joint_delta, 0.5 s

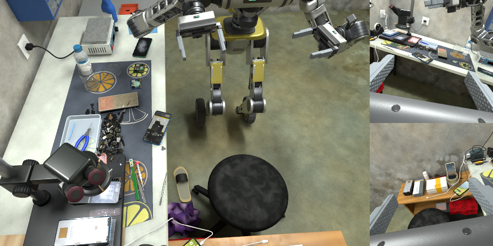R joints 62 63 -26 128 -125 78 45, 496 -263 354, 92 14 -37, 12 -99 -7, 110. L joints 20 33 5 126 -73 71 -33, 378 116 272, 21 -98 -7, -98 -21 -1, 110. Torso joints 299. Camera 1119 -350 858, -59 3 -81, 6 100 -1

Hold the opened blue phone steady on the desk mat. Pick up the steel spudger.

R660594236439492461556500 L502500500500500500502500 T499
